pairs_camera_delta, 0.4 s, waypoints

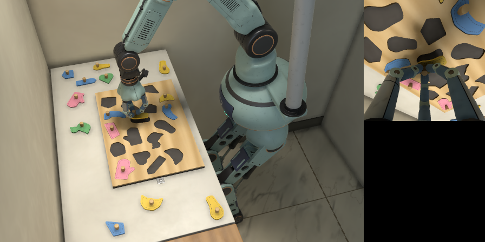R -173 -35 1439, 0 67 74, 51 63 -58, 8, tips 0 -12 146, 11 6 146, -11 7 146. Base. Camera 1103, 0 -67 -74

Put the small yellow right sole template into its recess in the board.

position x=+3 y=+10 z=+15 rotation rx=+0.5 ry=-1.9 rz=-2.7 grip=-8 thumb thumb_x=+0 thumb_y=+6 thumb_z=-3 index index_x=-8 index_y=-4 index_z=-4 middle middle_x=+9 middle_y=-6 middle_z=-5
